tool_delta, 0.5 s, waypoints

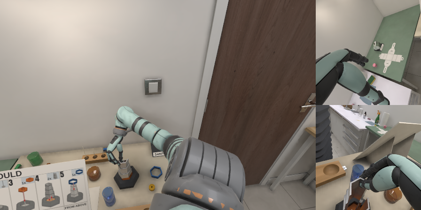R -163 585 423, 30 88 -37, -78 0 -63, 0, tips 13 34 105, 21 44 106, 5 45 105. L -467 189 -401, 0 100 0, 92 0 -39, 81, tips 13 10 103, 18 -89 104, 3 -90 105. Base. Head -67 33. Camera 747, 1 56 83, 100 -1 0

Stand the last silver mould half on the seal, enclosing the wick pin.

R480495520501499500500t503518493i497492496m500492496 L500500500 B500500500 E500500
